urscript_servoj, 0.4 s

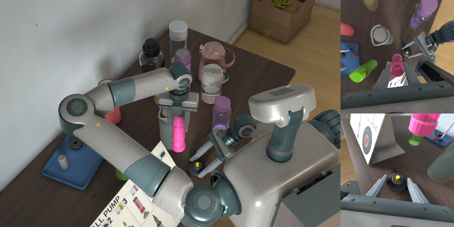R joints 17 31 -45 132 -131 71 -15, 407 11 767, 15 70 -69, 98 -21 0, 70. L joints 107 27 -93 125 -75 86 57, 449 70 1019, 1 1 -100, -64 -77 -1, 44. Torso joints 666. Base. Camera -386 584 2245, 56 -32 -76, -53 -85 -3
servoj([0.2923, 0.5357, -0.7904, 2.2979, -2.2848, 1.2466, -0.2546]) # right
rq_move(115) # right
servoj([1.8731, 0.4744, -1.6243, 2.1754, -1.3134, 1.4997, 0.9862]) # left
rq_move(168) # left
set_torso([0.666])
set_base([0.000, 0.000, 0.0000])

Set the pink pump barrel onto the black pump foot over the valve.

servoj([0.2906, 0.5350, -0.7918, 2.2950, -2.2868, 1.2458, -0.2558]) # right
rq_move(135) # right
servoj([1.7398, 0.3155, -1.7000, 2.2252, -1.4931, 1.4166, 0.8960]) # left
rq_move(187) # left
set_base([0.000, 0.000, -0.0001])
